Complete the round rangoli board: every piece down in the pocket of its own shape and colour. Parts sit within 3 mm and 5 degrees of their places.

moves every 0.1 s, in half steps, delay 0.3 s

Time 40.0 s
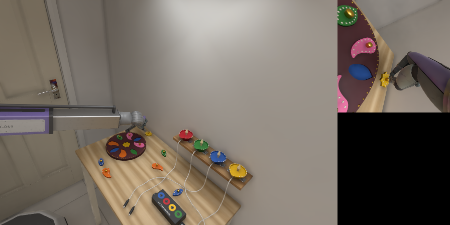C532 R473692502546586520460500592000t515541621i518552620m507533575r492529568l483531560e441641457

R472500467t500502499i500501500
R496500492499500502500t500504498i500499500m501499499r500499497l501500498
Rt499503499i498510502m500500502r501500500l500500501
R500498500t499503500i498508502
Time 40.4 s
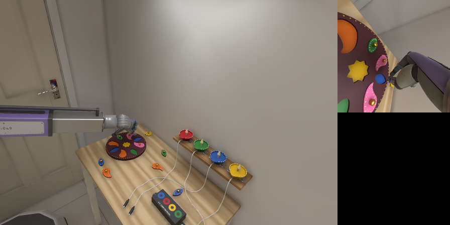C532 R461690489547586520462500592000t516540622i517554620m506536585r491532578l482532570e429640445

Rt499503500i499504501r500500501
Ri501496499m500500501
hold
hold
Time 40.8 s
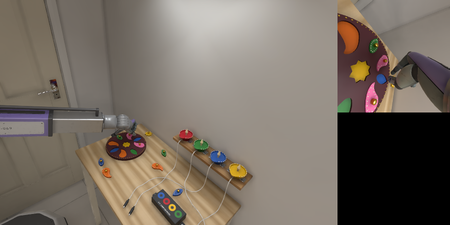C532 R461690489546587519462500592000t516541623i516561622m506536586r492531578l482532570e429639445

hold
Ri499507501
hold
Ri499506501
Rt499501499i499504501
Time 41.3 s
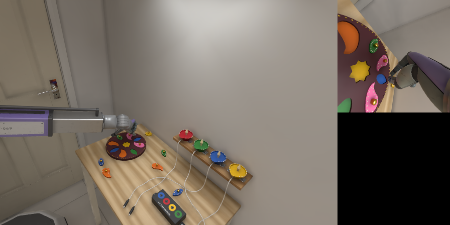C532 R461690489546587519462500592000t516541623i517558621m506537586r491531578l482532570e429639445

Rt500505498i500503501m500499499r500500498l501500499
Rt500507497i500501500m500498496r500499496l501500497
Rt500507498i500499500r500499496l502499496
Rm501498496r500499496l501499496
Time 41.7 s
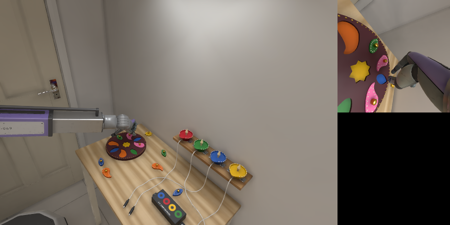C532 R461690489546587519462500592000t516541622i516566623m506537586r491531578l482532570e429639445

Ri500499500m501498496r500499496l501500497
Rm501498496r500499496
Rt499505499i500498500m500498496r500500496l501500499
Rr500500497
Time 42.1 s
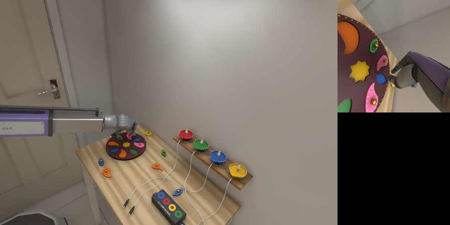C532 R461690489546587519462500592000t517544622i516564623m507536583r492530572l483531564e429639445

hold
Ri500498500m500498497
R501498498t499504498m500499498
R510500510501496498500t499499499i500501500m500499499r499500500l500500502
R525500526502492497500t498487501i499508501m500499501r500501503l500500503
R544504545502486494500t498477501i499512501m500500502l500501506
R557506557503480492500t499478500i500511500m500501503r500501503
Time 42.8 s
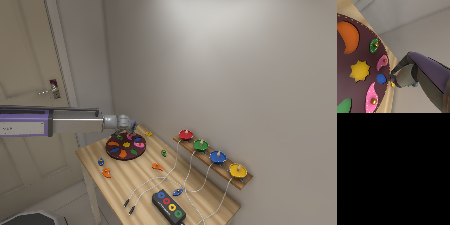C532 R462690490546586520461500592000t517545621i516562622m506536581r492530571l483531564e430640446

R559510558506480492500i500506500r500501503l500502504
R551512548505482494500m500500502l500501502
R533512532504488495500r500500502l500501502
R521510518502492497500m500500501
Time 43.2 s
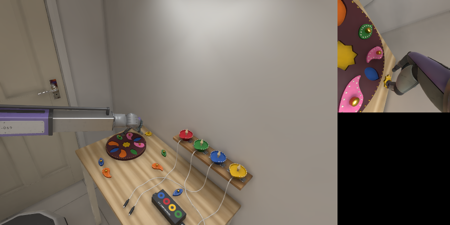C532 R473692502547584528450500586018t515522622i515574623m506537584r492531576l482532569e444643455

R510506507m500500502
hold
Rm500500501
hold
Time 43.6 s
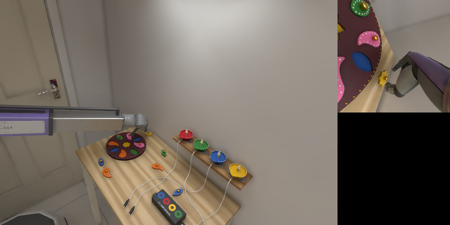C532 R479695507547582532444500583021t515520622i515575623m506536586r492531578l482532570e451646459

hold
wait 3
R505508504501500498500t500502500i500497500
R511520508t500506501i500493500
R513524510t500509500i500491499
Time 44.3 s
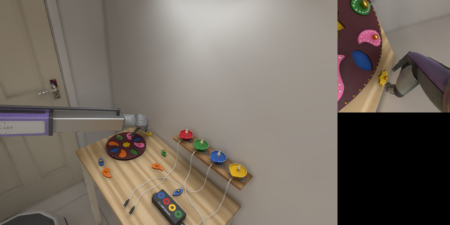C532 R479695507547582532444500583021t515520622i515575623m506536587r492531579l482532571e451646459

R512520507t500511500i501490499
R509512504t500511500i501490499
R505506504t500500499i500502500
R500502500t500504498i500497499m500499498r500499497l501500499
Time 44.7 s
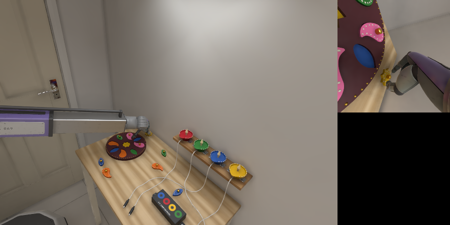C532 R481700509548582532444500583008t515528622i516565622m506536587r492531579l482532571e454650461

Rt499501500i499503500m500500499r500500499l501500500
Rt500502501i500499500
Rt500502501i500499500m500500501l500500501
Rt500501500i500501500
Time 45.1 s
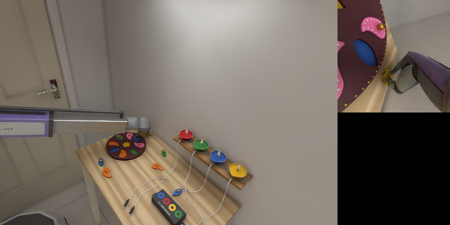C532 R482701509548582532444500583000t515534621i516562622m506536586r492531577l482532570e454651461

Rt500508498i500498500m500499499r500499498l500500499
Rt501513496i501493499m500498496r500499496l501499496
Rt501513495i501490498l502499496
R498494499t501513496i502487497m500498496r500499496l502500496
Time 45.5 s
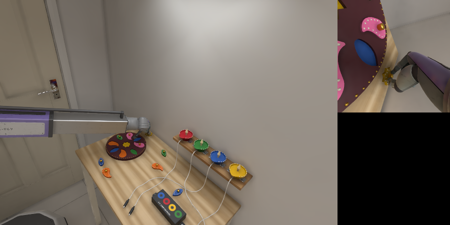C532 R482701509548582532444500583000t515536621i516563622m506536587r492531578l482532570e454651461

R498478499500502500500t501514495i502486496m501498496r500499496l502500496
R493460492500504500500t502514495m501498496r500499496l501499496
R475450474500510500500t502515494m501499496r500499496l501499496
R453454453500514500500m500499496r500499496l500499496
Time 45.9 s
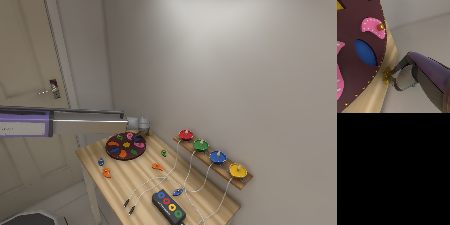C532 R482699509548582532444500583000t515538621i516561622m506534582r492530573l483531564e454650461

R438470436500518500500m500499496r500499496
R432484430500518500500m500499496r500499496l500500498
R430494430500518500500m500499496r500500496l501501498
R428498429500518500500m500499496r500500496
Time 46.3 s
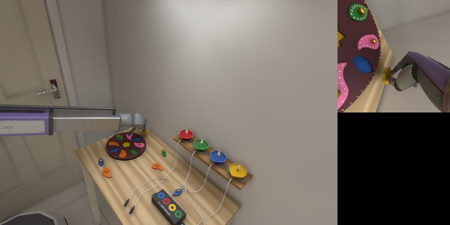C532 R474691501551582527453500588000t515539621i516561622m507533579r492529568l483530559e442642453

R429502428500518500500m500499496l500501499
R436504432500518500500
R444510444499516502500m500500497r499500498
R457516458499512502500
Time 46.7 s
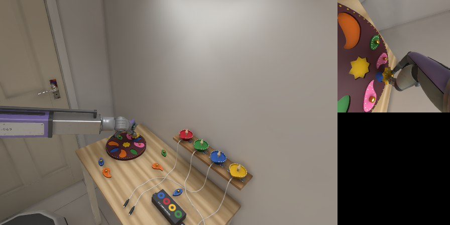C532 R459690486554582521465500594000t515539621i516561622m507532574r492528565l483531557e422641440

R476520475
R490520490498504499500m500500498
R498514499
hold
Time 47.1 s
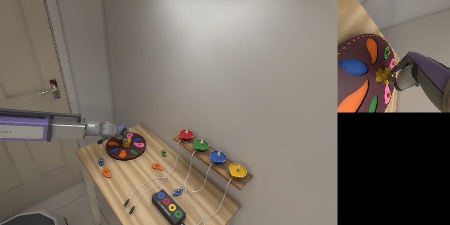C532 R450694476555582516473500596000t515539621i516561622m507532571r492528564l483531556e410643433

hold
hold
hold
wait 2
R500500497
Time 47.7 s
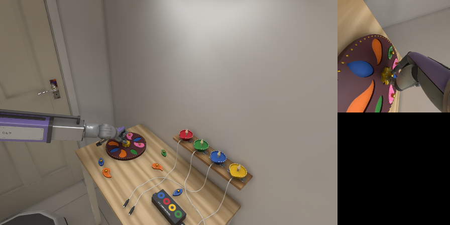C532 R450696476556582515474501597000t515539621i516561622m507532570r492528564l483531556e410645433

R500502497502502501500
R500502497
R500502497500502500500
hold
R498502499
R500504500
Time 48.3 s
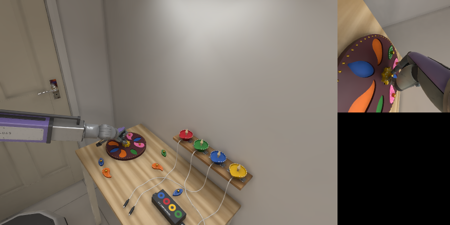C532 R450696476556582514475500597000t515539621i516561622m507532570r492528564l483531556e410646433

R502504501
R500504500
hold
R500502497
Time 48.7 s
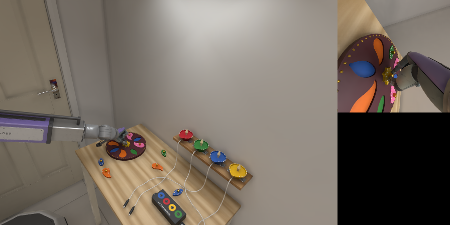C532 R450697476556582514475500597000t515539621i516561622m507532570r492528564l483531556e410646433

hold
hold
hold
hold
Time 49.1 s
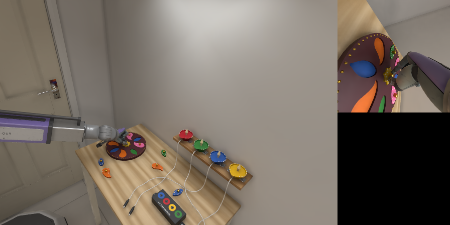C532 R450698476556582514475500597000t515539621i516562622m507532570r492528564l483531556e410647433

R498500499t501507498i501493499
Rt500499500i500499500r500500501
R498500499i500501500r501500500
R500500500r500500499
Rt500500499i500501500r500500499
R498496499t500499500i500501500
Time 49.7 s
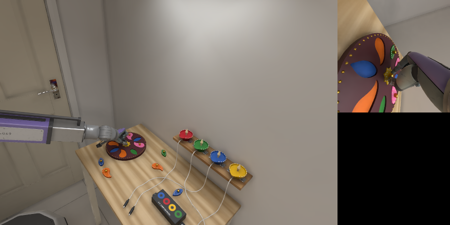C532 R450698476556582514475500597000t514537622i516563622m507532570r492528565l483531557e410647433

R500490497t500495500i500505500m500500501r500500501l500500501
R501484498t501487500i500511500m500500503r499501505l499501504
R508472493500504500500t500485500i499514500m500502511r499501506l500500506
R518464483500512500500t500488500i499510500m500501508l500500510
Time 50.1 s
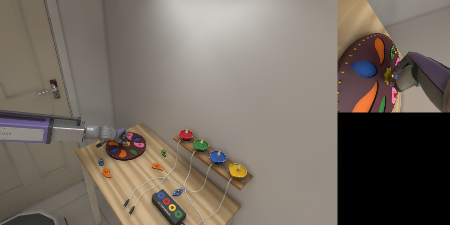C532 R450698476556582514475500597000t514536622i516565623m507532570r492528565l483531557e410647433

R539470461500522503500i500504500r500501503l500500506
R559484444499532504500m499501506r500501503l500501504
R570494435499536504500i500498500r500501503
R574496433499538504500m499503506r500501503l500501502
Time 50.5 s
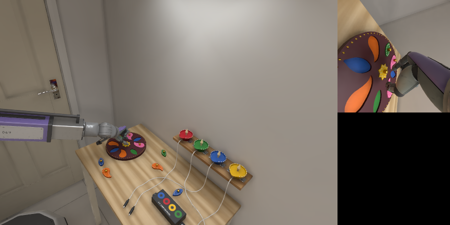C532 R454692472556582509484500599020t515521622i515578623m507533579r491530572l482531565e411642431

R574498433500540503500i500498500m500501503r500501503l500501502
R576498432500540503500m500501502l500501502
R573498432502538504500m500501502r500500502l500500504
R573498432501538506500m500501501
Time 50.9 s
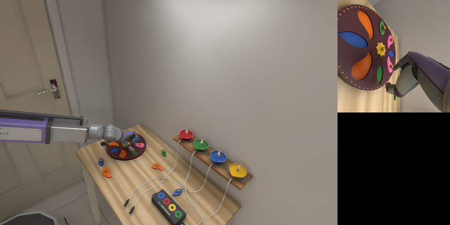C532 R469691458553584494511500599021t515520622i515576623m506535585r491531576l482532567e420641425

R574498433499538504500l500500501
R576498432500540503500l500500501
R574498433502540504500
R574498430502540504500
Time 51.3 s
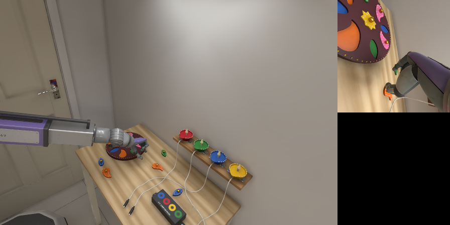C532 R485691443546587481537500593021t515520622i515576623m506536587r491531578l482532570e430640419

R576498432502538501500
R576498432502538501500l501500500
R574498433503538502500
R574498430503540502500
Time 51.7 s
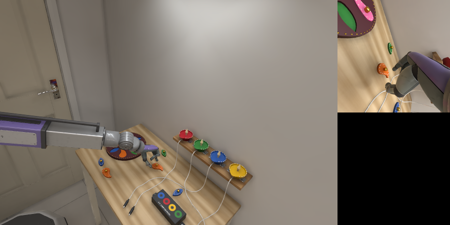C532 R500691428537588471562500579021t515520622i515576623m506536587r491531578l481532571e443640414

R574498430503540502500
R573498432503538502500
R564502440502532501500
R554506448502528501500
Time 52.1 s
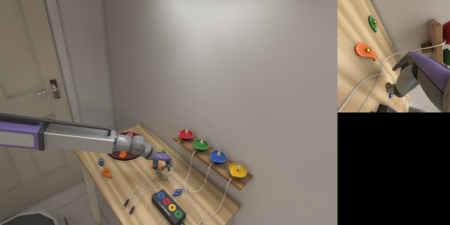C532 R516692413525590465581500558021t515520622i515576623m506536587r492531578l482532570e458640409

R537508463500520500500
R523510475500512500500
R508506489500506500500
hold
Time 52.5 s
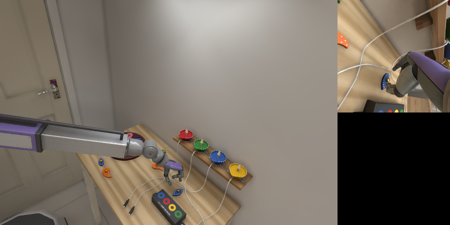C532 R527693402517591462591500541021t515520622i515576623m506536587r492531578l482532570e470641404

R497498500
hold
hold
hold
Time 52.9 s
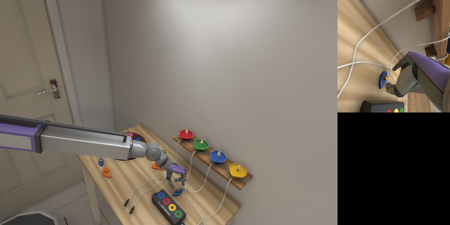C532 R528694401516591462592500538021t515520622i515576623m506536587r492531578l482532570e471642404

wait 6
R501510496t500503500i499498500
R503522492t500506500i499494500
R504526488t501509500i500491500
R503522490t501510501i501490500
R500514493t500510500i501491499
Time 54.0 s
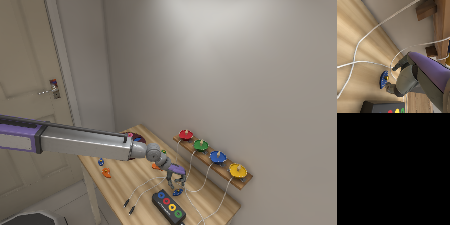C532 R529697400516591462592500538017t515522622i515574623m506536587r492531578l482532570e472644403

R501508496t500504500i501496499
Rt500503498i500496499m500500499r500500498l500500499
R498500499t500499500i499505501m500501500r500500499l500500501
Rt500503501i500502501l500500501
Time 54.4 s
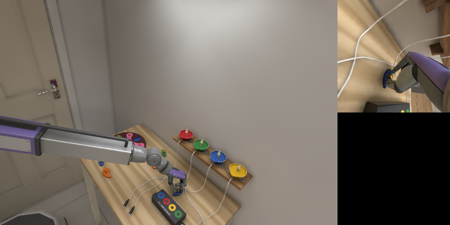C532 R529700399516591462592500538001t515533622i516562622m506536587r492531578l482532570e473647402

Ri500498500m500500501
Rt500503500i500497499
Ri500496499
Rt500503499
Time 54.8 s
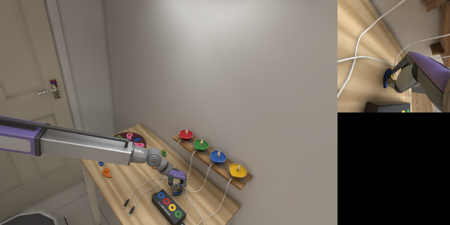C532 R529701399516591462592500538000t515535622i516564622m506537587r492531578l481532571e473648402

Rt501507498i501493499m500499497r500499497l501500498
Rt501508498m500498496r500499496l502499496
Rm500498496r500499496
Rm500498496r500499496l502499496
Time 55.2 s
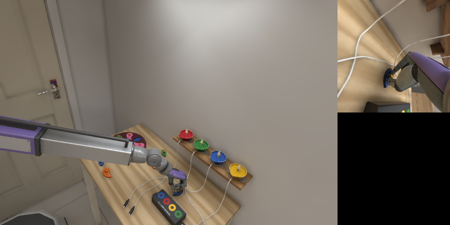C532 R529701398516591462592500538000t515537622i516561622m506536587r492531578l482532570e473648402

Rm500498496r500499496l502499496
Rm500498496r500499496
Rm501499496r500499496l501500498
hold
R498494499m500499497r500500496l500501499
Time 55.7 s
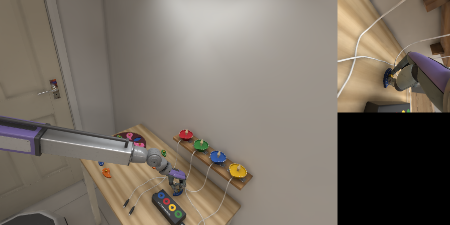C532 R529701399516591462592500538000t515537622i516561622m506533580r492529572l483530563e473648402

R498476499m500500497l500501499
R493452502
R474434515500498500500
R452430531t501507497m500500498r500500497l501500500
R430448548500496500500
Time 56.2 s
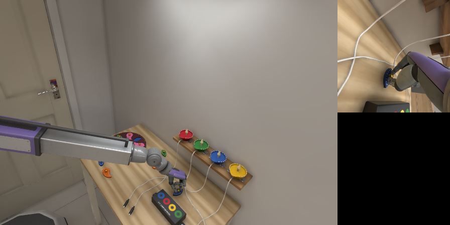C532 R529698398516591462592500538000t515537622i516561622m507533577r492529569l483531561e472644402

R418470556t501509497i501493499m500500498l501500499
R409488559500496500500t501510496i501491498m500500497r499500497l501500499
R408494561500496500500t502512496i502490498m500500497r499500497l501500498
R409498559500496500500t502513495i502489497m500500497r500500497
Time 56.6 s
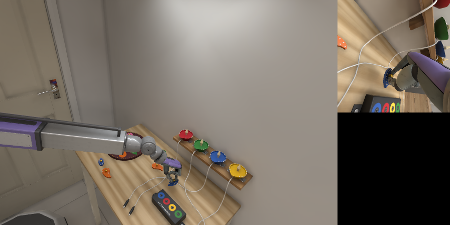C532 R519686406517591462591500540000t515537622i516561622m507533575r492529567l483531560e459634409

R412498559t502515494i502487496r500500497
R410498561502496501500i502486496
R412498559
R412500559499496502500
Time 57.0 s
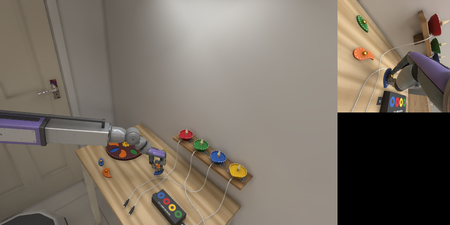C532 R500685419518591463590499543000t515538622i517560622m507533571r492529565l483531558e440634419

R412500559499496502500
R412498559
R410498561502496501500
R410500561
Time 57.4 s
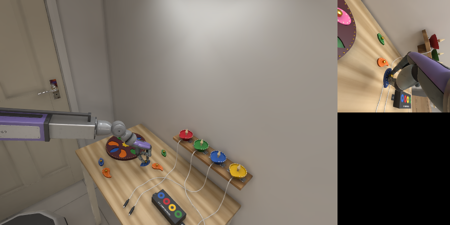C532 R481685432519591463589500545000t515538622i517560622m507533571r492529565l483531557e422633428

R412500559502496501500
R412498559
R412500559500496500500
R412506559
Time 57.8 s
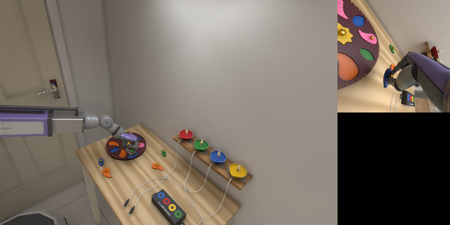C532 R462685445520591464588499547000t515538622i517560622m507533571r492529565l483531557e405633438

R416514557500496503500
R432528544
R455540531502498501500
R476542515
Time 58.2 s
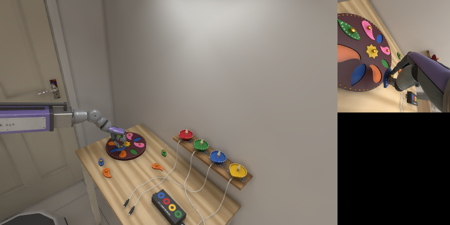C532 R444686458521591464587499549000t515538622i517560622m507533571r492529565l483531557e388634447

R492532504
R498518499t503512495i501489497m500500499
R500504500500498500500t502508497i500493498
Rt502506498i500495499m500500501
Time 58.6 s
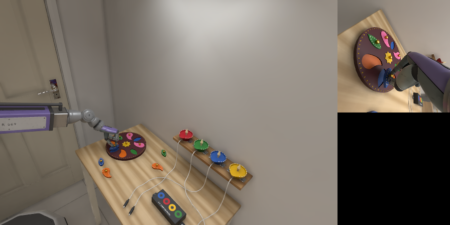C532 R435694464521591464586499550000t515538622i517560622m507533571r492529565l483531557e383640450

Rm500500502r499501499l500500502
Rt501506498m500500503r499501500
Rl501500503
R501500496
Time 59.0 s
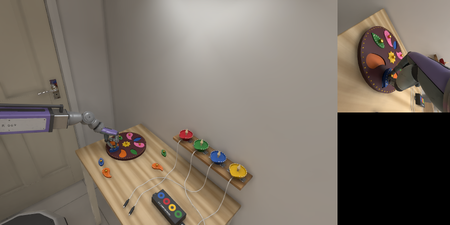C532 R435695464522591465586499551000t516538622i516561622m507533571r492529564l483531557e383641450

hold
hold
R501498498
hold
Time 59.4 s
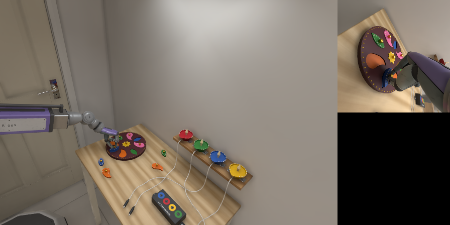C532 R435696464522591465586500551000t516537622i516561622m507533573r492530566l483530559e383641449

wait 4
R498500499499490502500t499506498i501494499m500500501r500500499
R498502496498482503500
hold
R500498497500496503500
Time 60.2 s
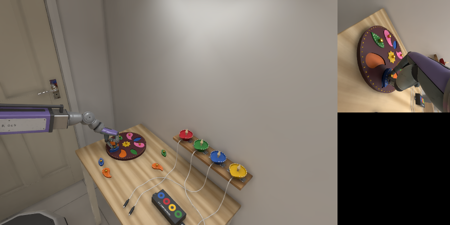C532 R435696464522591465585500553000t516537622i516561622m507533573r492530566l483530559e384641449

R500498500
hold
hold
hold
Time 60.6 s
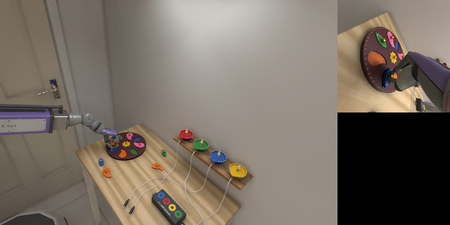C532 R435696463522591466581502558000t515537622i516561622m507533574r492529566l483530559e384641447

hold
R498500499504504498500
R497500500506508495500
R499500502505508496500
R500502500
hold
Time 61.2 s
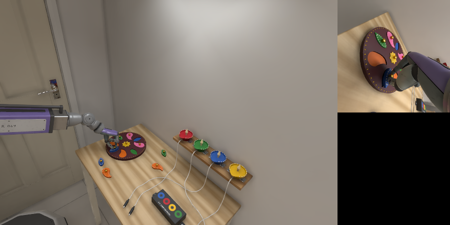C532 R435696463523592467582500557000t515537622i516561622m507533574r492529566l483530559e383641447

R500502497
R500502497
R501504496
R502504497
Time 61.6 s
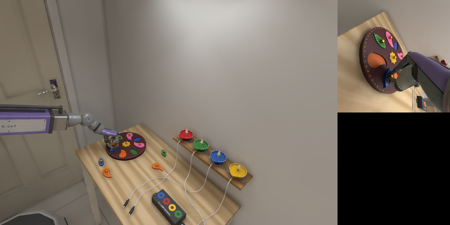C532 R435697464523592467584499554000t515537622i516561622m507533574r492529566l483530559e383642448

R501504498
R500502500t502507498
hold
hold
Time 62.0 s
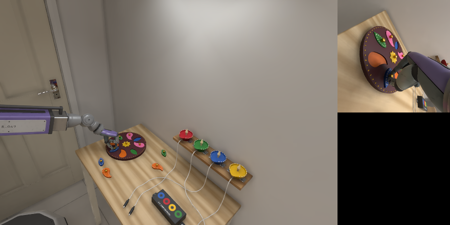C532 R435698463523592467584499554000t515537622i516561622m507533574r492529566l483530559e383643447

hold
hold
R498500499t500504499i500497500r500500499l500500501
R498502499t499500500i499500500r500500499l500500499
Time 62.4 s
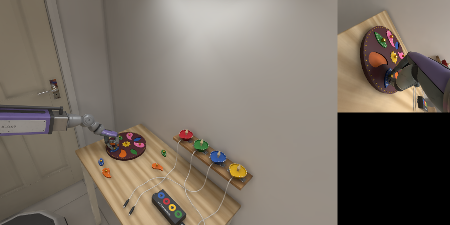C532 R435698463523592467584499554000t515537622i516561622m507533574r492529566l483530559e383643448

Rt500499500i500501500r499500500l501500500
R501502498r499500500l501500500
Rt501498500i500501500r500500501
R501500498t501498500i500501500r501500500
R500494497t501493500i499505500m500500501l500500501
R500484497t501488500i499507501m500501506r500500503l500500502
R500472493500504500500t500487500i499510501m500501503r499501505l500501508
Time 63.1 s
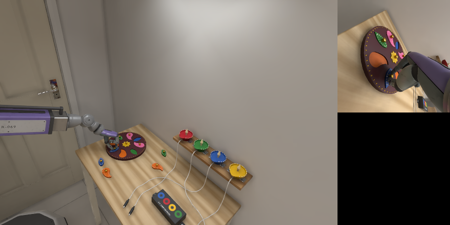C532 R435698464523592467584499554000t514536622i516562622m507533574r492529567l483530559e383643448

R499466484500508500500t500489500i500510500m500500507r499501506
R500472463502518501500t500494500i500505500m500501506r499502505l500501504
R500484443502530501500r499501503l500501502
R501494431500536500500m499501503r500501503l500501502
